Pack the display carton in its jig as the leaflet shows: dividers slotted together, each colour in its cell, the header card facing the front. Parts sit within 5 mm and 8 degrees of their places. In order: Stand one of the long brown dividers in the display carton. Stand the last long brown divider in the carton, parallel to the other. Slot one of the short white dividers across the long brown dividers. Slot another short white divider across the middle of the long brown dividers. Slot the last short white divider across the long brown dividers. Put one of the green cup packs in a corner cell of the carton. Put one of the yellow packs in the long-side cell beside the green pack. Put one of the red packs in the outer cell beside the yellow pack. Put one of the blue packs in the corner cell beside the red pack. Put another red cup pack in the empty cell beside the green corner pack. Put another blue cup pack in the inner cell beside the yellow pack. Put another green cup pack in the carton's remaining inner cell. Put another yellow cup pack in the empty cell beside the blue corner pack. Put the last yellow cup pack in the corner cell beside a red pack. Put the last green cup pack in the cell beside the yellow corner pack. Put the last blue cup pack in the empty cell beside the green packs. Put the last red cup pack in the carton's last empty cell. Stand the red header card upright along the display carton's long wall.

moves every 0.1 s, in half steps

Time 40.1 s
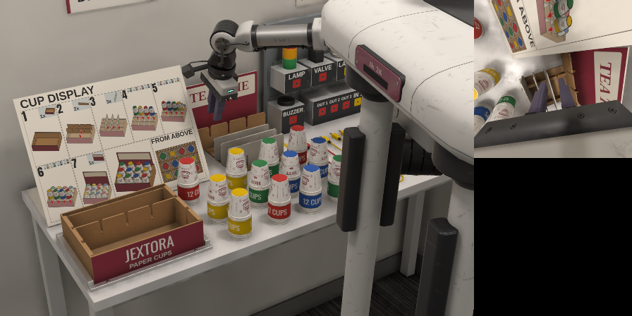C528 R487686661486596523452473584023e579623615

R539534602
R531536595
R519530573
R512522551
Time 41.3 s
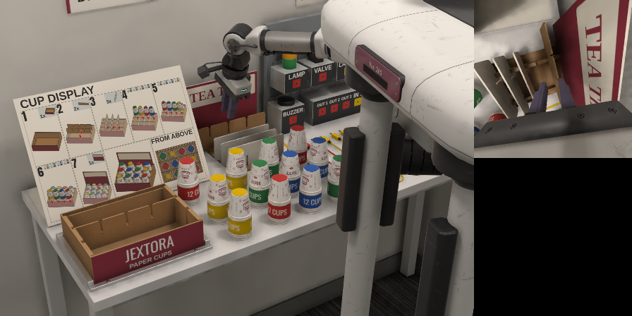C528 R495693678487596523452473583023e578630616

R536490442488500495500
R546488425486500493500
R551484414486500491500
R556482409483500490500
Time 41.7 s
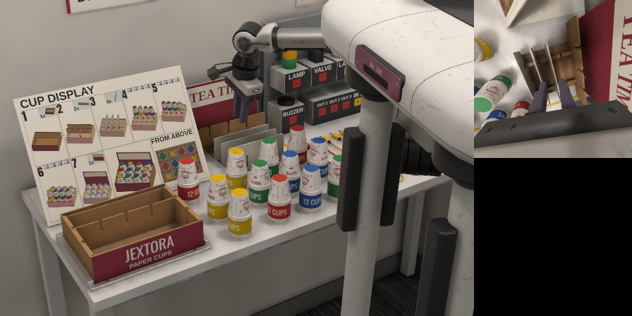C528 R504690662492599514451484585023e588626615

R558484406483500490500
R555484411484500492500
R552484416484500492500
R543486430486500493500
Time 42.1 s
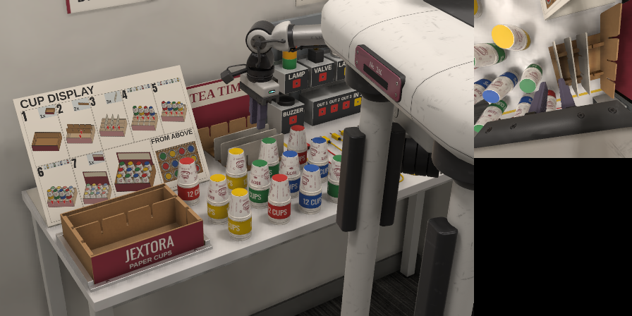C528 R514688647497600505450494587023e599621612

R531490447490500494500
R517494469493500496500
R507496486
hold
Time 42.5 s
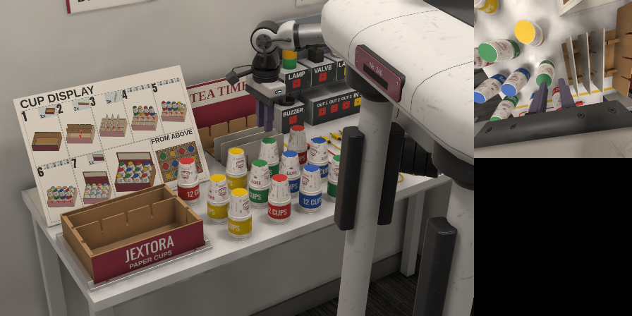C528 R518686639500600500450500587023e603619611

hold
hold
B504501500
B514506500
B529514500
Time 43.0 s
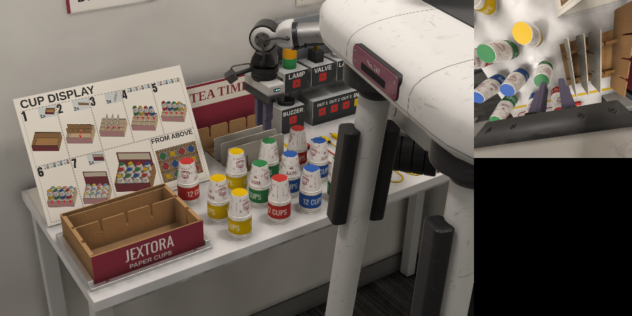C528 R517686640500600500450500587023e602619613

B542521500
R497506503 B550524500
B550523500
B542520500
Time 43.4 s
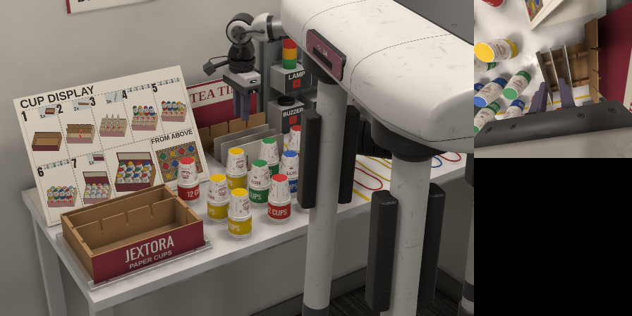C528 R502687658500600500450500587023e589619628

B529514500
B513506500
hold
hold
